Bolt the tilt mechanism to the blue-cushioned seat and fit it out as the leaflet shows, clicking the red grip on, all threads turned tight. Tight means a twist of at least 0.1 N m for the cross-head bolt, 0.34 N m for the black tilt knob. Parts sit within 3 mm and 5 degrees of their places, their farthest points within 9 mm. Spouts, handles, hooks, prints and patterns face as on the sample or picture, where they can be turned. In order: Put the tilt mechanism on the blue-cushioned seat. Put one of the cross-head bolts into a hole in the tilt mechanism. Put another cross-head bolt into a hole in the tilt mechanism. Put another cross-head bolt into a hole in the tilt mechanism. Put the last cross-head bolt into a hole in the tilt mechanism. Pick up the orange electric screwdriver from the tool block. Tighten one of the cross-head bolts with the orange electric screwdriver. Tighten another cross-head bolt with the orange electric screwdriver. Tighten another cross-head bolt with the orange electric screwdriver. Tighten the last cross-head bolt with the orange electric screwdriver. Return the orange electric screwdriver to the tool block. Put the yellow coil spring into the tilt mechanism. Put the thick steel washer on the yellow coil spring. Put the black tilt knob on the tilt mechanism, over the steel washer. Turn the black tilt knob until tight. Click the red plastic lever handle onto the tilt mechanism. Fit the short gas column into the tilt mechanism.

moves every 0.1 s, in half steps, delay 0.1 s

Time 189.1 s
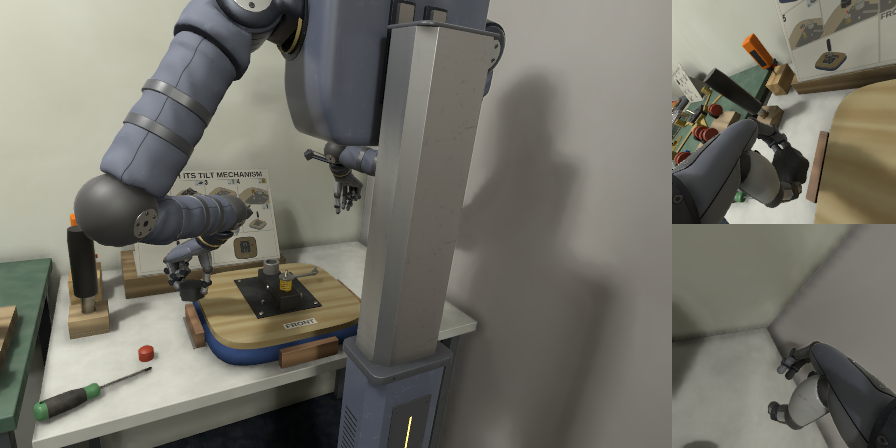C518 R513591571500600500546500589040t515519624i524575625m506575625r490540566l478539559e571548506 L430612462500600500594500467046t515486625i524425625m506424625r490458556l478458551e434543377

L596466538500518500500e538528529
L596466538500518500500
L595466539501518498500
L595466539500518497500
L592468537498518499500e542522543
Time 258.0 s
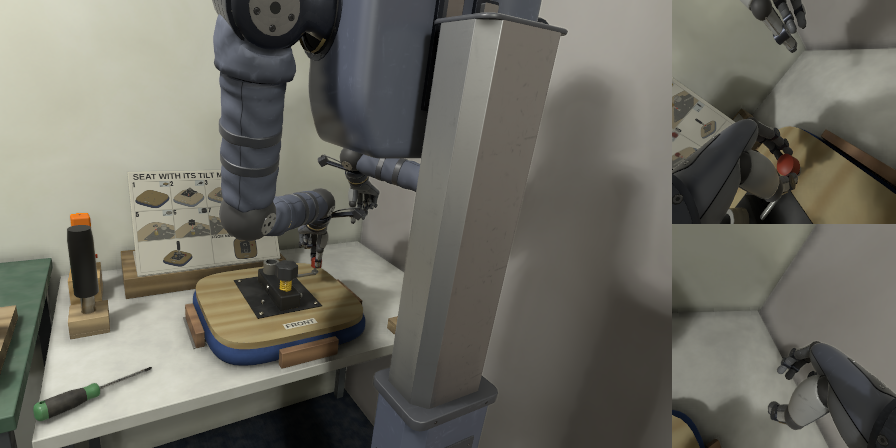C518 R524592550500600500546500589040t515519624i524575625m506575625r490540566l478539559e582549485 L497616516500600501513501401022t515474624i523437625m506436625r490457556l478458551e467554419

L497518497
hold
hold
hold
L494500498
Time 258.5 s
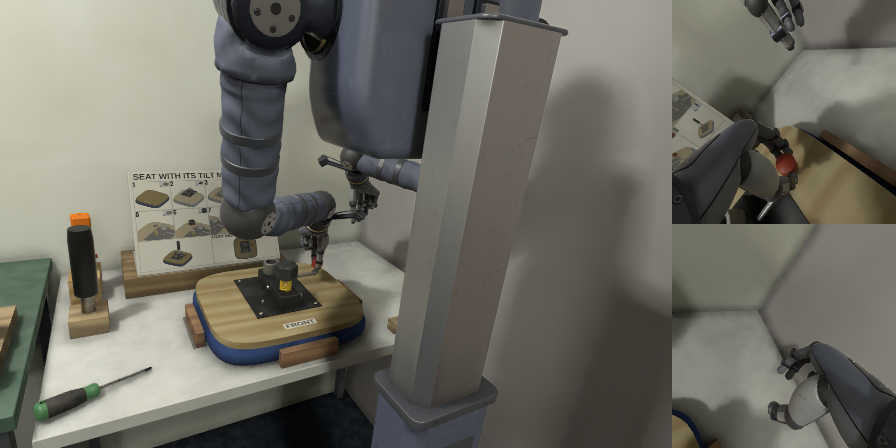C518 R524592550500600500546500589040t515519624i524575625m506575625r490540566l478539559e582549485 L497617516500600501513501401022t515474624i523437625m506437624r490457556l478458551e467554420

L494490498
L497484497
L498478499t500493499i500502500m500505499
hold
L501494498t500493498
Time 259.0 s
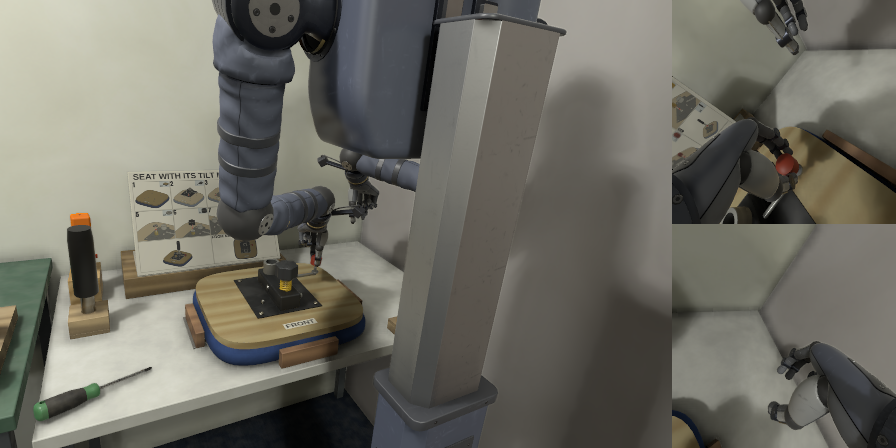C518 R524592550500600500546500589040t515519624i524575625m506575625r490540566l478539559e582549485 L496613516500600500513500401022t514474624i523437625m506436625r490457556l478458551e466554419

hold
hold
L499508502
L499514502
L499512502
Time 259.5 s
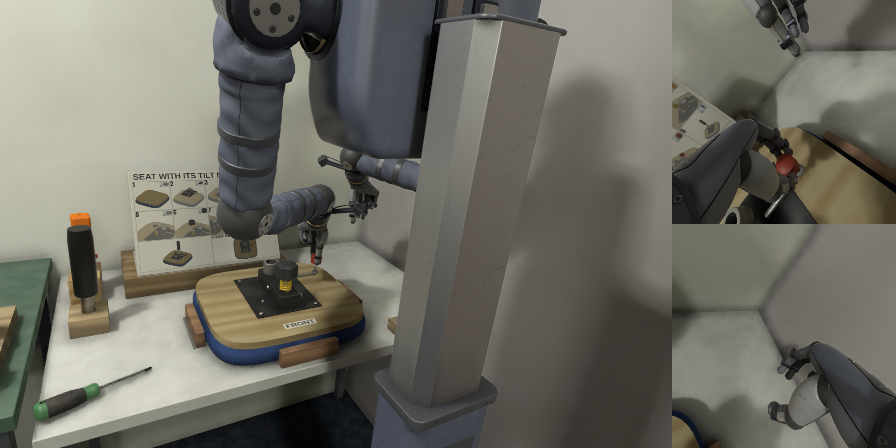C518 R524592550500600500546500589040t515519624i524575625m506575625r490540566l478539559e582549485 L496614516500600500513500401022t514474624i524437625m506436626r490457556l478458551e466554419

L500510500
L502510501
L500512500
L498514499
L500512500
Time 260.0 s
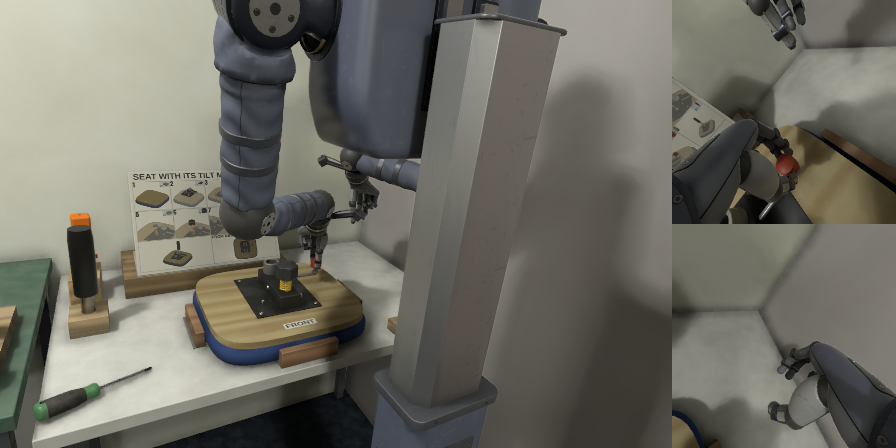C518 R524592550500600500546500589040t515519624i524575625m506575625r490540566l478539559e582549485 L496617516500600500513500401022t514474624i524437625m506436626r490457556l478458551e467554419

L500508500
hold
hold
Lt501488498i499503499m500507497r500500501
Lt502478494i499508497m500511495r500501501l501501501
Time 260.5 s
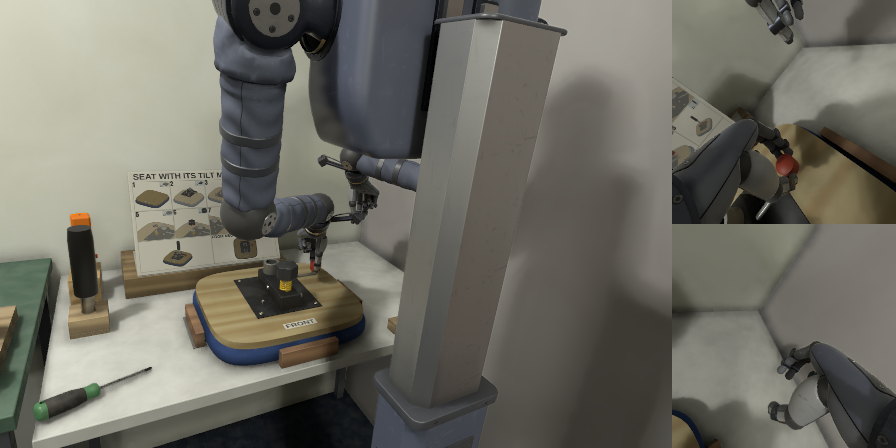C518 R524592550500600500546500589040t515519624i524575625m506575625r490540566l478539559e582549485 L496618516500600500513500401022t514474624i524437625m506436626r490457556l478458551e467554419

Lt504468488i498513495m500516492
L500504500
L500506500t503470489m499516493r500499499
L502508501l500499499
L502512501t503466486i498514495m498518491
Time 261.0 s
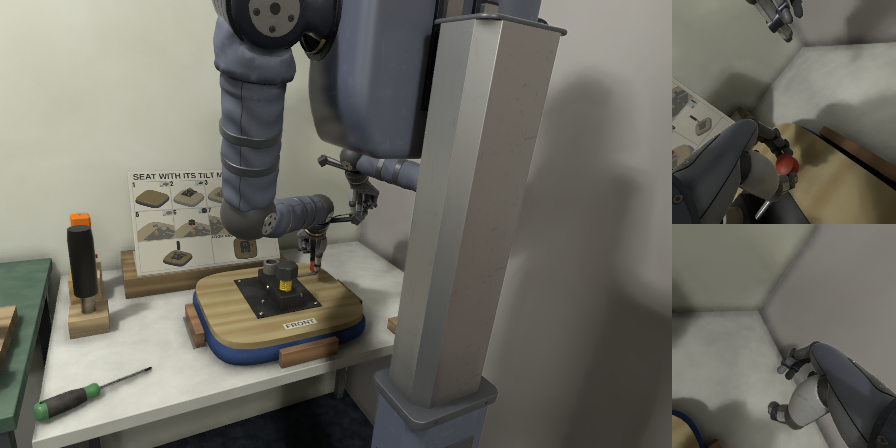C518 R524591550500600500546500589040t515519624i524575625m506575625r490540566l478539559e582549485 L496619516500600500513500401020t515473624i523439624m507437625r490457557l479459552e467554419

L502514501t504462483i498515494m499520490
L500518500t505458480i497517494m499521489
L500520500i497516494
L502524501t505458480
L500526500t506458480i498517493m499520491e496496507
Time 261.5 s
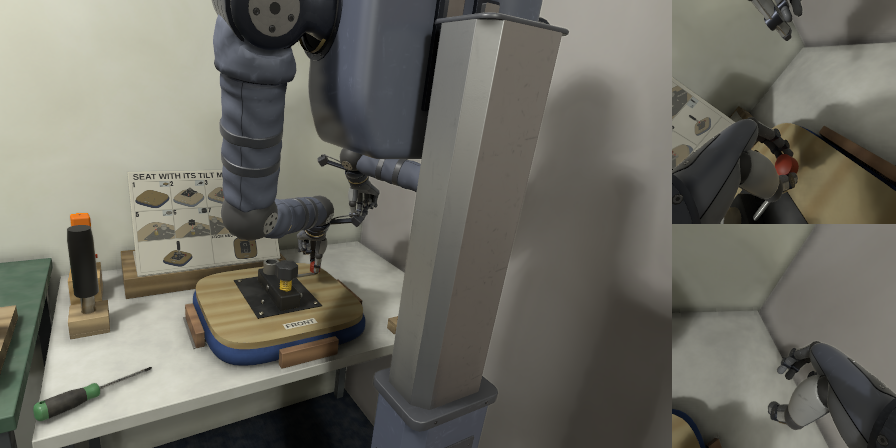C518 R524591550500600500546500589040t515519624i524575625m506575625r490540566l478539559e582549485 L496620516500600501513501401019t514473624i523440624m506438624r490457556l478458551e468554420

L500528500e494496508
L500530500e498498506
hold
hold
L501502506500500500500
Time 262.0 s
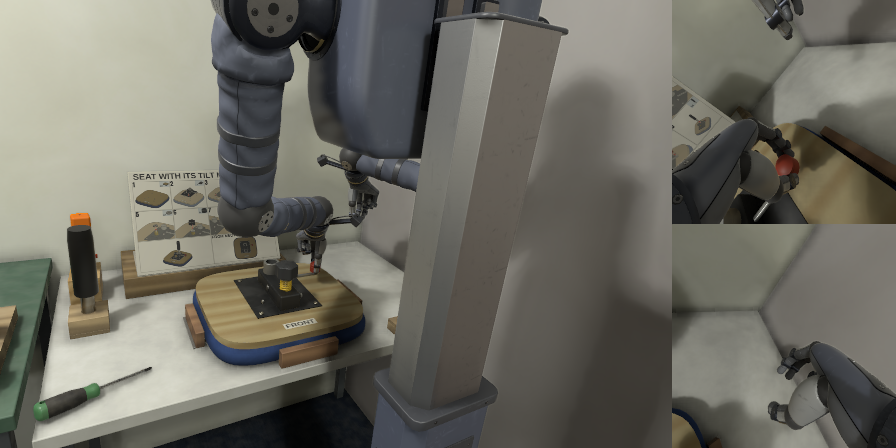C518 R524591549500600500546500589040t515519624i524575625m506575625r490540566l478539559e582548485 L496620517500600501513501401019t516475624i525442623m510439624r490457556l478458551e466553421

hold
hold
hold
hold
L500500503500500500500
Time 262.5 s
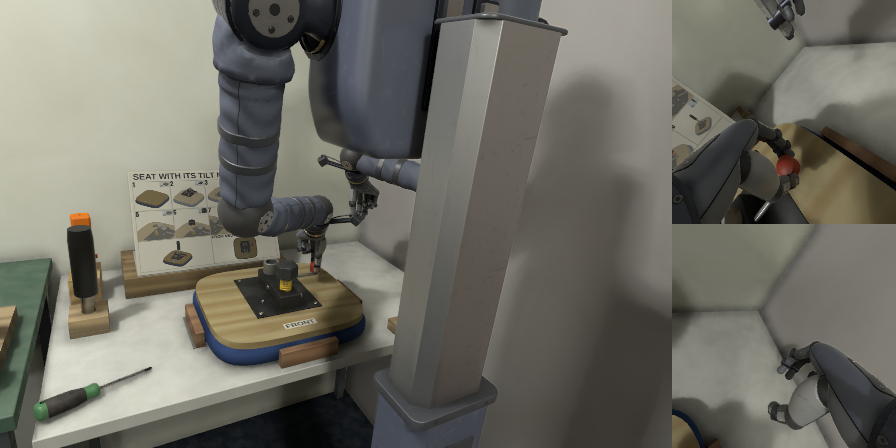C518 R524591550500600500546500589040t515519624i524575625m506575625r490540566l478539559e582549485 L496620517500600501513501401019t516475625i525443623m510440624r490457556l478458551e466553421

hold
L500502503
hold
L500500500500500500500
hold
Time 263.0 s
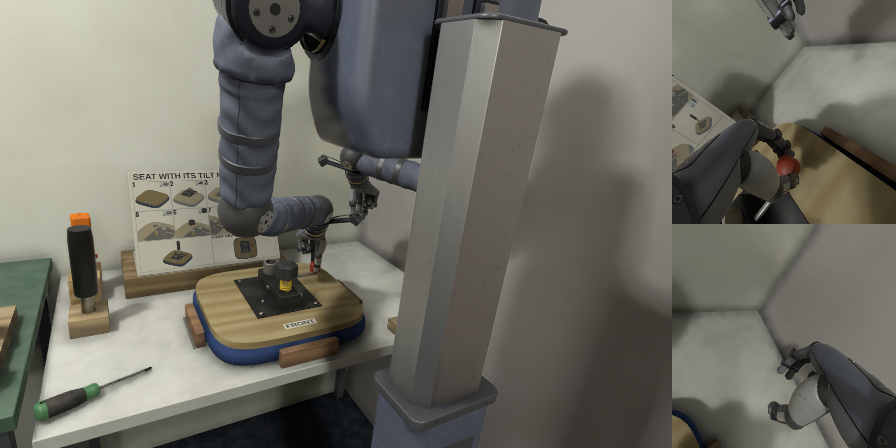C518 R524591550500600500546500589040t515519624i524575625m506575625r490540566l478539559e582548485 L496620517500600501514501401019t516475624i525442624m510440625r490457556l478458551e465553421

hold
hold
Lt503462484i496513495m495516492
Lt501483496i498505498m498507497
Lt500501500i500499500m501500500
Lt501502500i501498500m503499500
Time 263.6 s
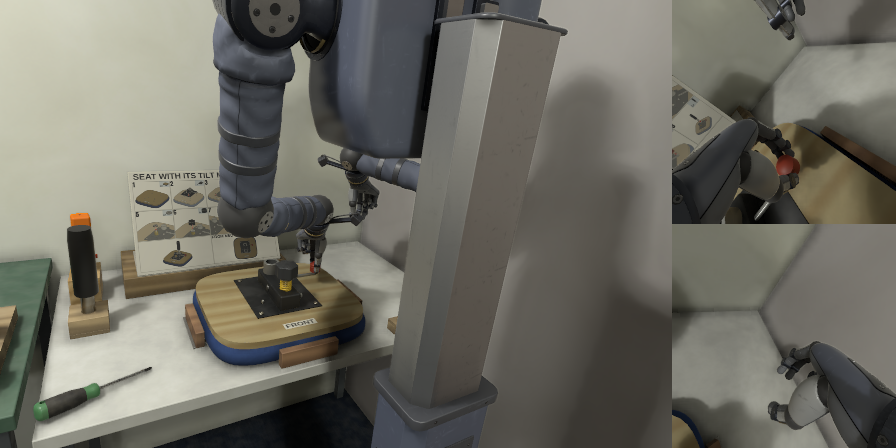C518 R524591550500600500546500589040t515519624i524575625m506575625r490540566l478539559e582548485 L496620516500600500514500401020t516475624i525442624m508439625r490457556l478458551e466553420

Lt500503500i501497500m502497500
Lt500503500i500496500m501496500
Lt499507500i500489501m500488500r500502503l500501503
Lt499505499i499488501m498489500r500501503
Lt499502500i499491501r500502507l501502506
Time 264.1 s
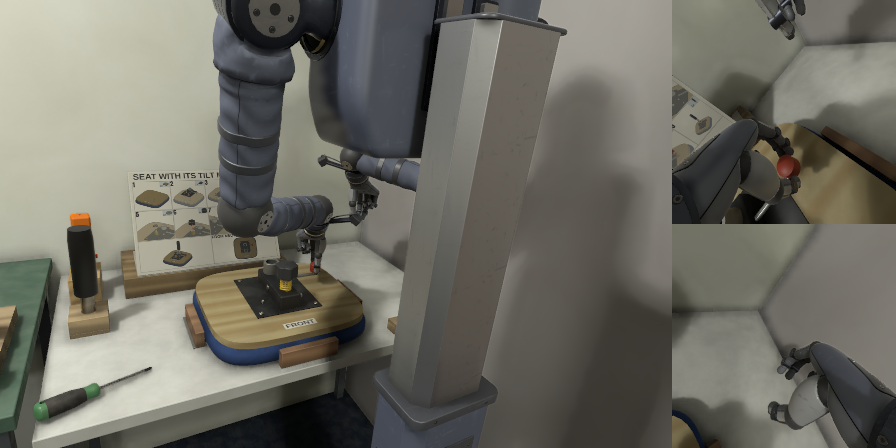C518 R524592550500600500546500589040t515519624i524575625m506575625r490540566l478539559e582548485 L495620517500600500514500401031t516481625i526435624m511433625r490457557l478458551e465553420

Lt499499500i498495501m496497500l500501503
Lt499498500i499498500r500500504l500500503
L501502498500502500500t500498500i499499500m498500500r500500502l500500502
L505502497r500500502
L505492497
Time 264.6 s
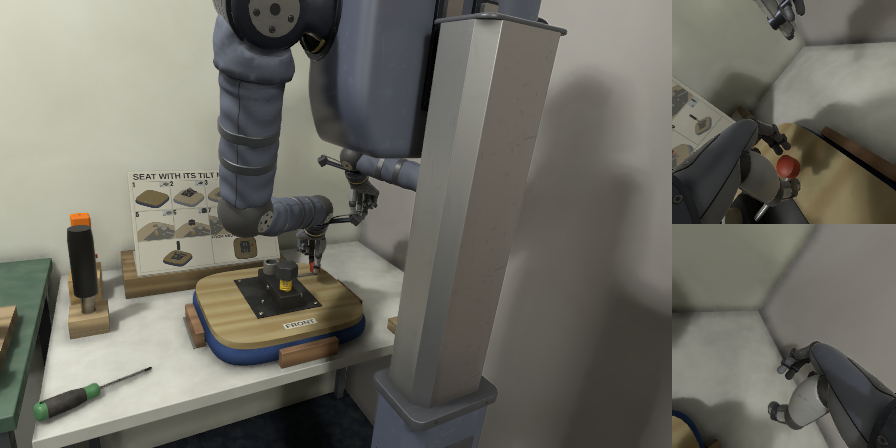C518 R524592550500600500546500589040t515519624i524575625m506575625r490540566l478539559e582548485 L496620517500600500513500401041t515482624i524426625m507425625r490459564l478460557e465553420

L501478498l500500501
L498480499r500501501
hold
Ll501501501
hold
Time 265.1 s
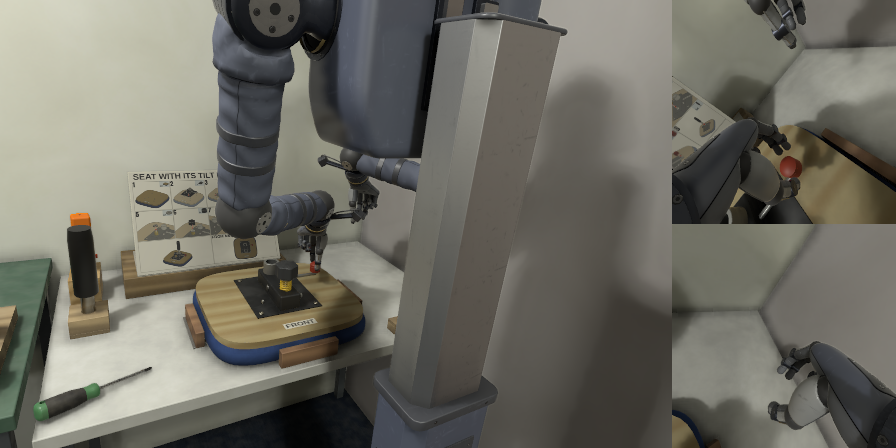C518 R524592550500600500546500589040t515519624i524575625m506575625r490540566l478539559e582548485 L496617516500600500513500401041t515481624i524426625m507425625r490460566l478461559e465554420

hold
Lt500502500i500497501m500499500
Lt500510501i499487502m499493501r500501509l500501503
Lt500521501i498480501m499482502r499493535l501502520
Lt500527499i498475498m498475501r496462553l498483543
Lt500522498i498483498m498476499r498437544l493447543
Li499489497r499448522l491437523
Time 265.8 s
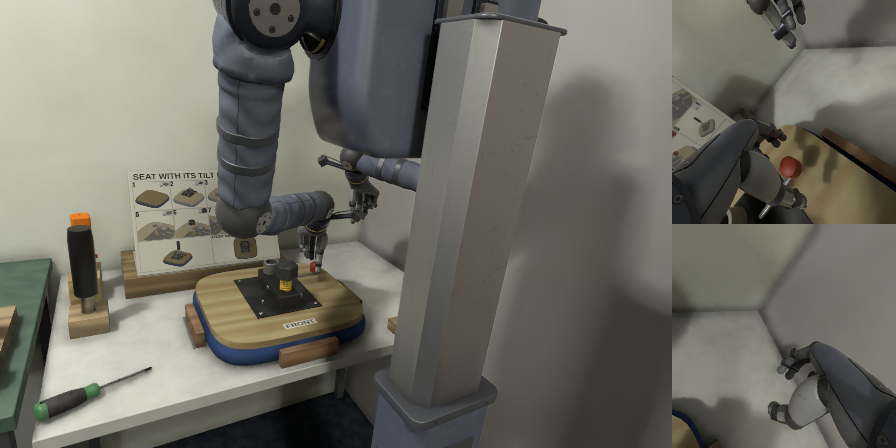C518 R524592550500600500546500589040t515519624i524575625m506575625r490540566l478539559e582548485 L496617516500600500513500401087t515505625i522401626m505404627r489442613l479457593e465553420

Lr500466502l495456502
Lr500486498l500482495
Li500499500l501492496
Ll500494497
hold
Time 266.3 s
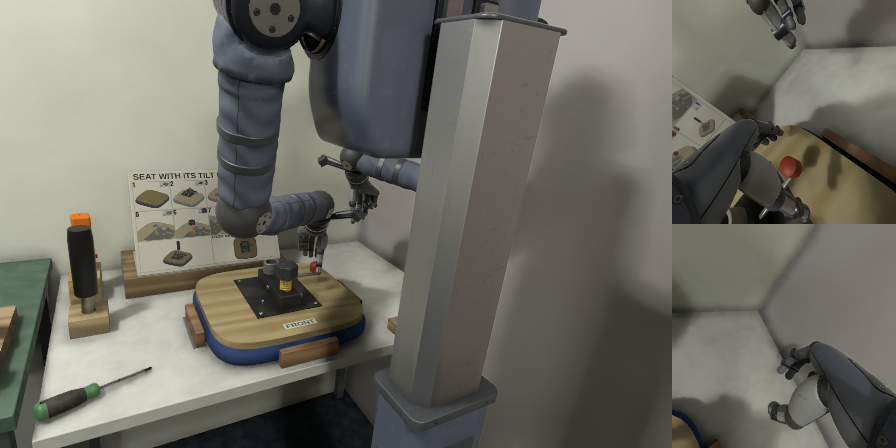C518 R524592550500600500546500589040t515519624i524575625m506575625r490540566l478539559e582548485 L496617516500600500513500401096t515512623i521394624m504394625r488394622l472398604e465553420

L500500500
Lt500496501i500503501m500502500r500502500l500501501
L492496501t500489502i500514501m500510500r500510500l500508504
L482492500500498500500i500514501m500512500r500512500l500508504
L460488498500494500500t500492501i500505500m500511500r500511500l500507503
L439482496500490500500t500495500i500502500m500505500r500505500l501505502
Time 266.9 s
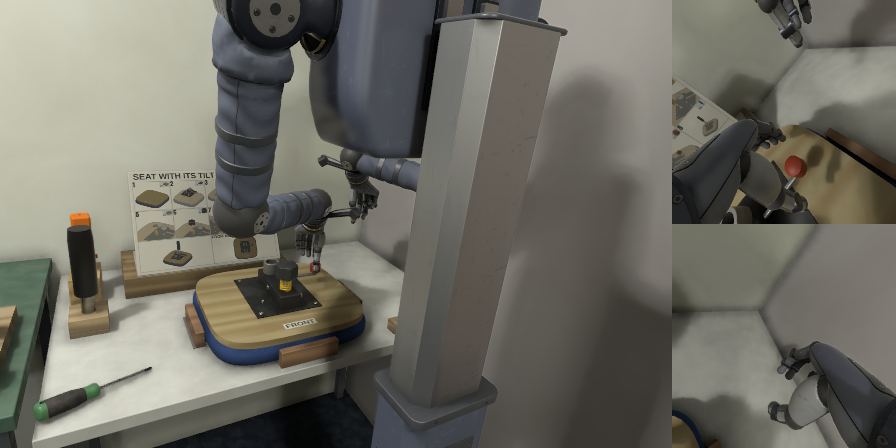C518 R524592550500600500546500589040t515519624i524575625m506575625r490540566l478539559e582548485 L494615516500600500514500401082t515503624i521408625m504404625r488404621l472403606e464553419

L420474496500486500500t500498500m500499500r500503500
L407470493498486499500t500491501i500507500m500501500
L401466491500484500500t500498500i499500500m500501500e443492481
L401466488500484500500t500490500i500503500m500504499e444490480
L401466485499484502500t500503499i500498500m500502500l500501501
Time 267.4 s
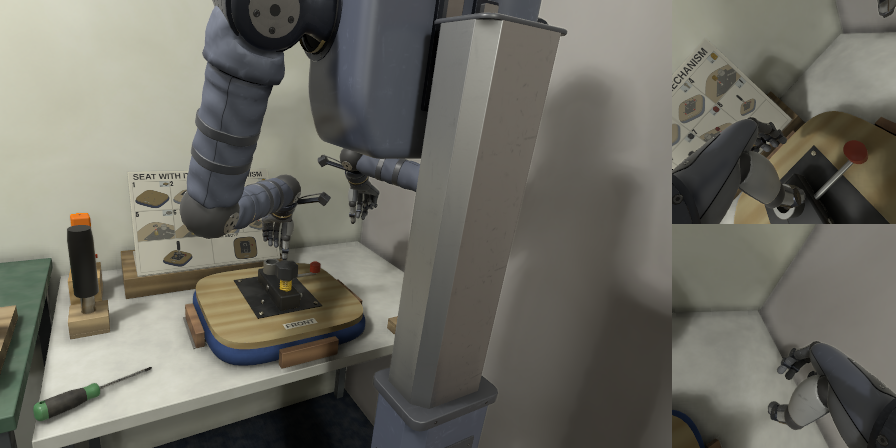C518 R524592550500600500546500589040t515519624i524575625m506575625r490540566l478539559e582549485 L470608514500600500527500404072t515495625i521410626m504407625r488408621l473407608e452552414

L402466484499484502500
L404466481500484500500l499500500
L405466476500484500500t500502500l500499500
L407468475500486500500
L406468472500486500500
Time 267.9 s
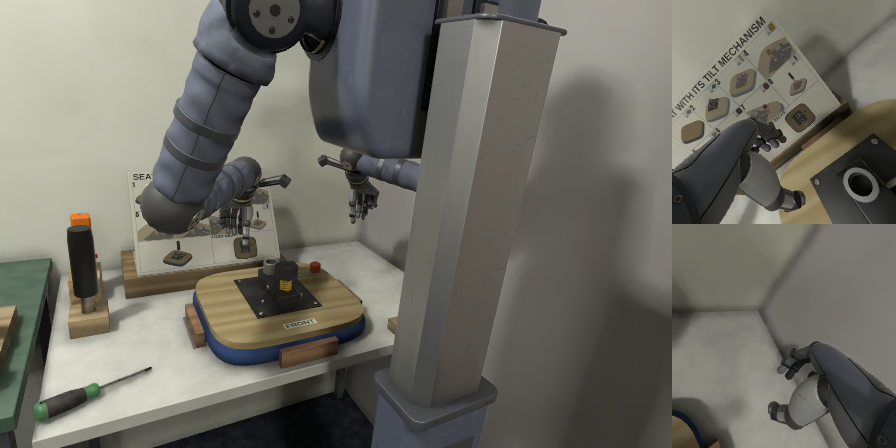C518 R524592550500600500546500589040t515519624i524575625m506575625r490540566l478539559e582549485 L443598509500600500541500409074t515498624i521409626m504409625r488408621l472407608e439549407

L407466468500484500500e455478470
L410466464500484500500e455476470
L411466463500484500500
L413468461500484500500
L414466457499484502500
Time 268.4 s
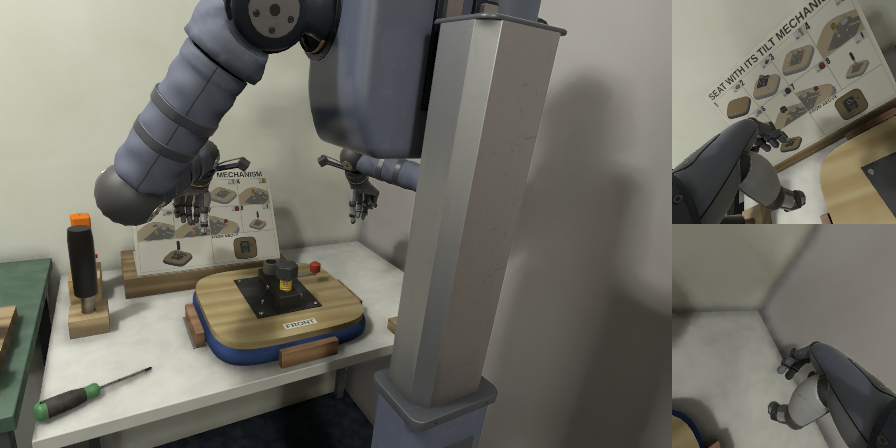C518 R524592550500600500546500589040t515519624i524575625m506575625r490540566l478539559e582549485 L417589499500600501554500416074t515498624i521409626m504409625r488408621l472407608e427544399

L413466454497484500500
L415466453500484500500
L416466451500484500500
L420468447500484500500
L419468444500484500500e468462458
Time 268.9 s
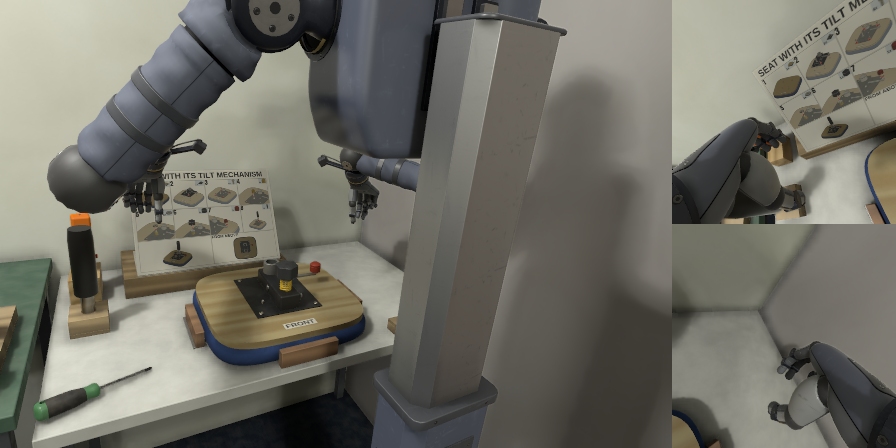C518 R524592550500600500546500589040t515519624i524575625m506575625r490540566l478539559e582549485 L393579486500600500567500426074t515498624i521409626m504409625r488408621l472407608e419536389

L421466442500484500500
L420466439500486500500
L428470443500486500500
L438474446497488500500
L453488459497490500500
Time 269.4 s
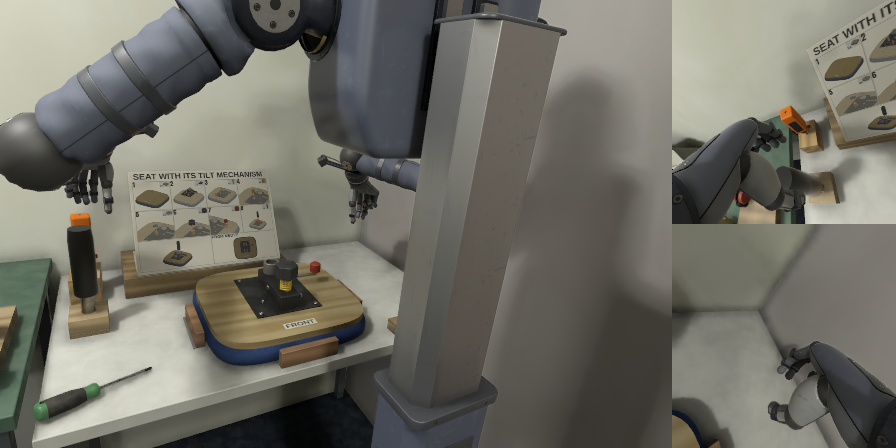C518 R524592550500600500546500589040t515519624i524575625m506575625r490540566l478539559e582549485 L372571470501600500577500436074t515498624i521409626m504409625r488408621l472407608e411526377

L470508473500494500500
L486516486500496500500
L494518495
L500512500
hold
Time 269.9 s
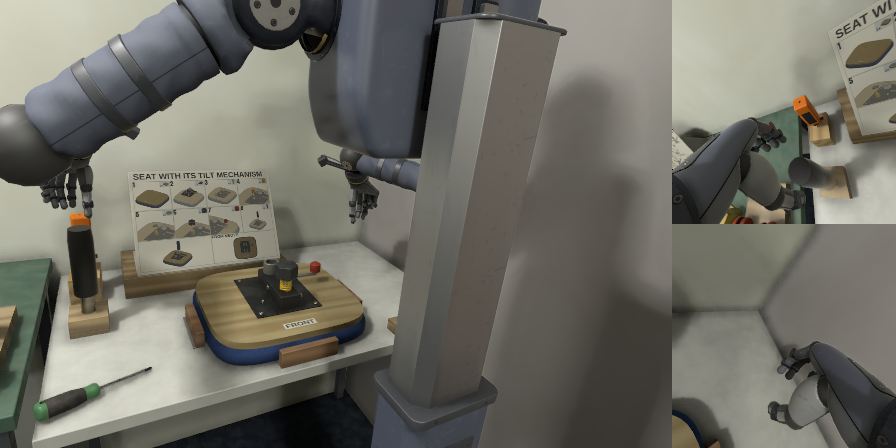C518 R524592550500600500546500589040t515519624i524575625m506575625r490540566l478539559e582549485 L366573465501600500579499439074t515498624i521409626m504409625r488408621l472407608e410524373

hold
L500514500
L500530500
L501548498
L498562499
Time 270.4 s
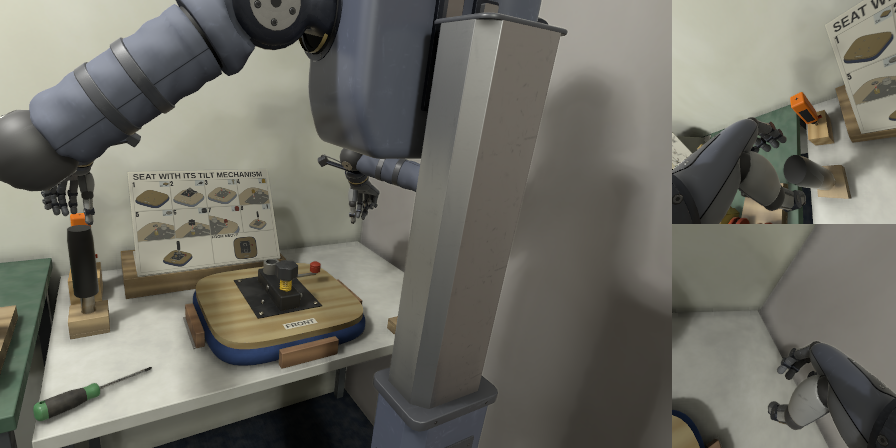C518 R524592550500600500546500589040t515519624i524575625m506575625r490540566l478539559e582549485 L366578465501600500579499439074t515498624i521409626m504409625r488408621l472407608e411525373

L498572499
L500572500
L503560500
L500544500
L500530500
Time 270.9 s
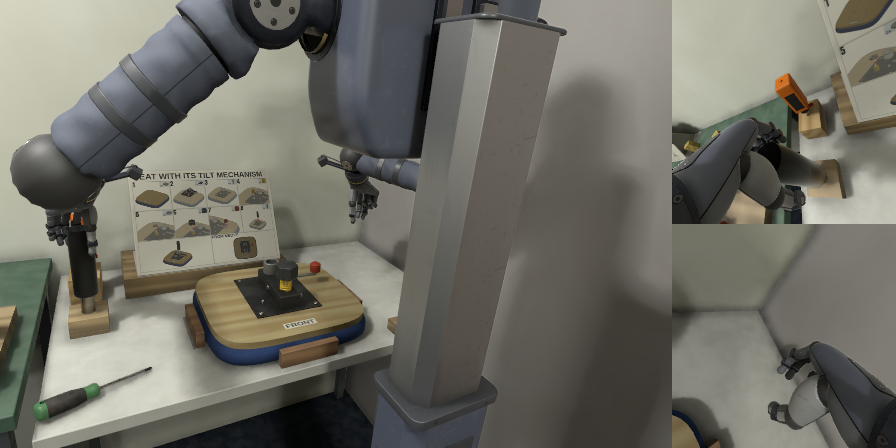C518 R524592550500600500546500589040t515519624i524575625m506575625r490540566l478539559e582549485 L366595465501600499579499439074t515498624i521409626m504409625r488408621l472407608e416532377

L501522498
hold
hold
L500500500
Lt500495500i500504500m500505500r500505500l500503501
hold
